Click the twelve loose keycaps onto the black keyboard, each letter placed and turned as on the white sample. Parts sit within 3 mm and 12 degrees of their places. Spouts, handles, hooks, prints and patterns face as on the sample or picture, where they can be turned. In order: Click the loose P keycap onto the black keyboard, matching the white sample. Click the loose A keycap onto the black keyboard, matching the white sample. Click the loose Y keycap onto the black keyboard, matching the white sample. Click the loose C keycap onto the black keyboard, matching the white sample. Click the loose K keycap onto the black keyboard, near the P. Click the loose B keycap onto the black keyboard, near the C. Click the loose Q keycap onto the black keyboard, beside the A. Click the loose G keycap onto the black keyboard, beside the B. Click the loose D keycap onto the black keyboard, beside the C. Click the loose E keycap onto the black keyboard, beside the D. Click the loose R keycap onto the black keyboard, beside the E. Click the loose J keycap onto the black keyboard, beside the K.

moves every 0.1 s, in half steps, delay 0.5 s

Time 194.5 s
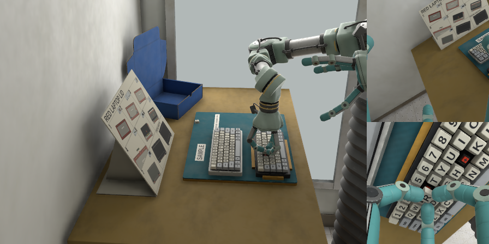C526 R563692582500600500599500488014t500486633i513507633m486508633e569631652 L576604507411537528529495596142t500582647i571459647m429459647e660599430

hold
hold
R502498500
Rt500502498i495498497m504498497
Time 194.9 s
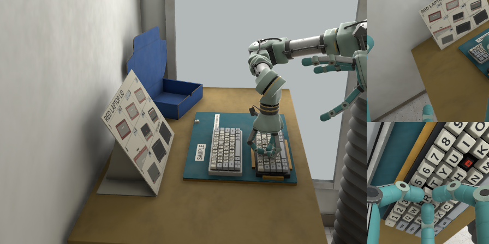C526 R563694582500600500600500493014t500486633i513507633m486508633e570632652 L576604507411537528529495596142t500582647i571459647m429459647e660599430

Rt500501499i498499499m501499499
Rt500499500i501500500m499500500
Rt500498500i502501500m498501500
Rt500497500
Ri502501500m499501500
Ri501501500
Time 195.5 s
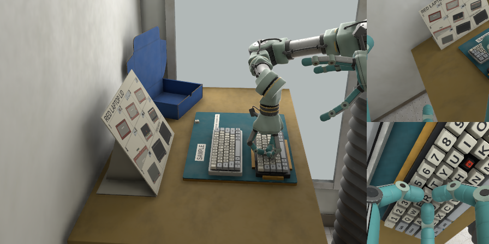C526 R563695582500600500600500493014t500486633i513507633m486508633e570632652 L576604507411537528529495596142t500582647i571459647m429459647e660599430

Rm501500500
hold
hold
hold
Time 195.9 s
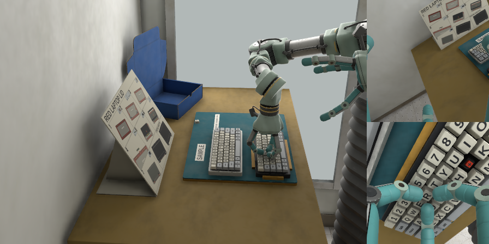C526 R563695582500600500600500493017t500484633i514508633m485508633e570632652 L576604507411537528529495596142t500582647i571459647m429459647e660599430

hold
hold
hold
hold
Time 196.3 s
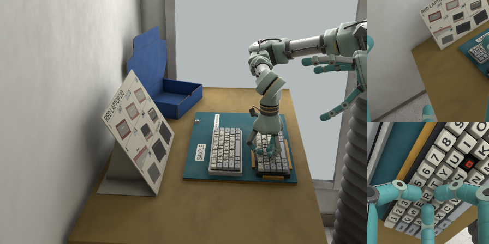C526 R563695582500600500600500493019t500483633i515508633m485508633e570632652 L576604507411537528529495596142t500582647i571459647m429459647e660599430

hold
hold
R500494500t500505500i495497500m504498500
R500490502
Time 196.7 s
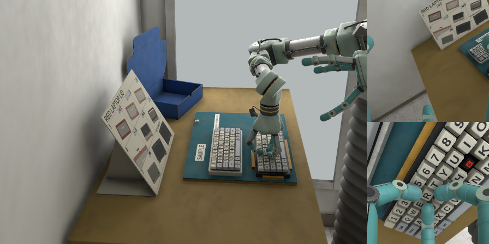C526 R563695582500600500600500493019t500483633i515509633m485508633e570632652 L576604507411537528529495596142t500582647i571459647m429459647e660599430

R500492502t500505500i495497500m504498500
R500496502t500504500i495497499m505498500
R502504500t500504500i495497499m504498500
R502510500t500504500i495497500m504497500
R502526500t500505500i496498500m504497500
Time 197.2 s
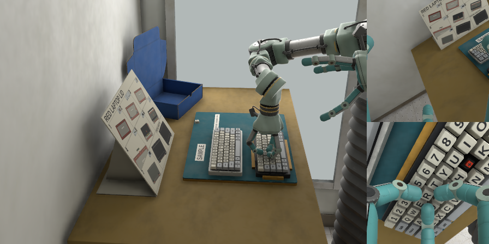C526 R563695582500600500600500493017t500484633i514508633m486508633e570632652 L576604507411537528529495596142t500582647i571459647m429459647e660599430

R502538500t500505500m504497500
R502540502t500502499i497498498m503498498
Rt500503497i494496496m505497496
R502538502t500505497i492495495m507495495
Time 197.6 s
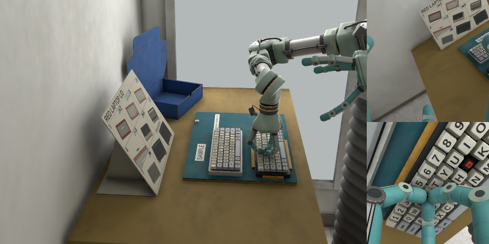C526 R563694582500600500600500493005t500489633i509505633m491506633e570632652 L576604507411537528529495596142t500582647i571459647m429459647e660599430

hold
hold
R504496502t500504500i493496498m506496498
R502466504502498498500t500499501i497499500m502498500
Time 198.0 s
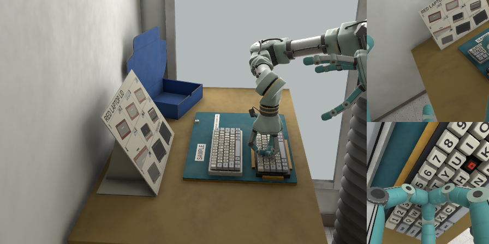C526 R562696582499600499600501493000t500493632i507504632m493505632e570633652 L577604507411536529529495596142t500582647i571459647m429459647e660599430

R496456512500492504500t500492502i506504502m494503502
R486456526498482512500t500487502i511507502m489506502
R474470552498464522500i511507502
R457478578500446530500m493504501
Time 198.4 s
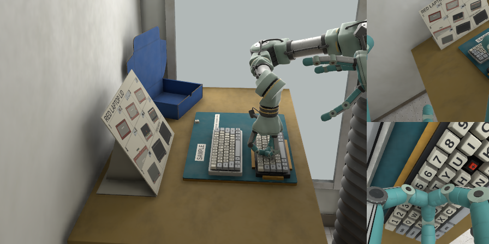C526 R562696582499600499600501493000t500493629i506503629m494504629e570633652 L576604507411537529529495596142t500582647i571459647m429459647e660600430

R437484600506430534500
R423490615514420536500
R415494621524416532500m499501500
R415496625530414528500t500500499
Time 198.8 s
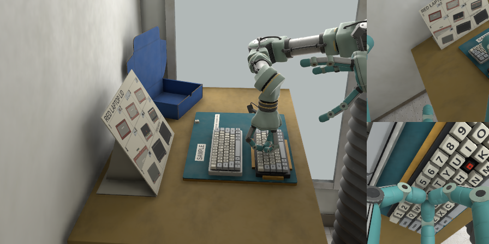C526 R561691583497600499600503497010t500486632i510506631m489506632e570630654 L575605506412537529529495596142t500582647i571459647m429459647e660599430

R415496625536414518500
R415496625536414506500
R415498621536414494500e522470526
R415500619532416484500
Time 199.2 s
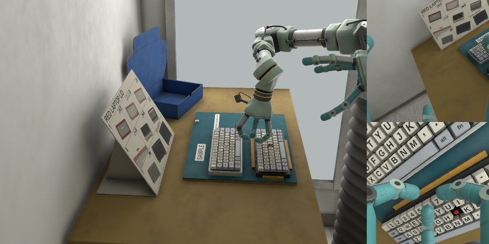C526 R551688599479598498592520534025t500479633i518510633m483510633e578622668 L576604507411537528529495596142t500582647i571459647m429459647e660599430

R417502613524420478500
R423506607518424474500
R429514599512428472500
R435524590508432470500
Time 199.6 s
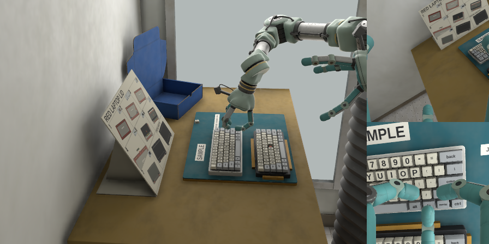C526 R536688621468595502560518578025t500480632i518510633m482511633e587616679 L576604507412537528529495596142t500582647i571459647m429459647e660599430

R441534580504440472500
R454542562500452476500
R468542544498466482500
R484528524498480488500
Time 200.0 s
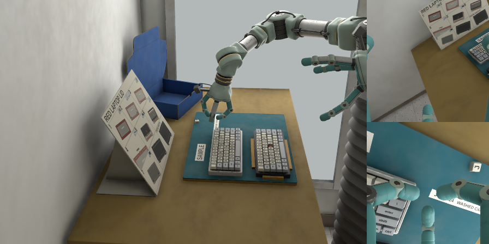C526 R521689641479598504518500598026t500480632i518510633m482511633e588613680 L576604507412537528529495596142t500582647i571459647m429459647e660599430

hold
R502500502500498500500
hold
hold
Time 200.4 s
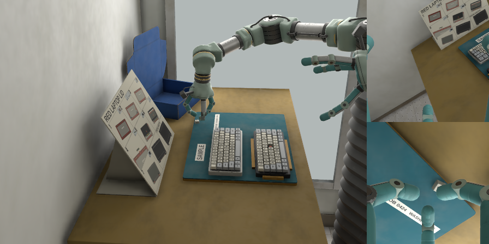C526 R511695656495600502481498598026t500480632i518510633m482511633e580616672 L576604507412537528529495596142t500582647i571459647m429459647e660599430

R504504502t500505500i495497500m505497500
R506510502500502500500
R506510502
Rt500504500i495497499m505497499
